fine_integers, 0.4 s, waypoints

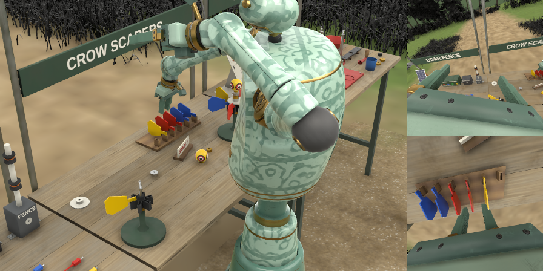R 404 -548 137, 19 -11 -98, 54 84 1, 30. L 347 257 736, 84 -45 -32, -55 -73 -42, 110. Base. Camera 197 1505 1221, 2 -86 -51, -100 -2 0
40442,-54835,13705,8280,28056,-798,3001,34740,25650,73577,22557,-11548,18231,11000,0,0,0

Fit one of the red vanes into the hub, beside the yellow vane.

40278,-56439,10905,9000,27840,-1009,3001,34730,25666,73504,22599,-11596,18227,11000,2,1,5
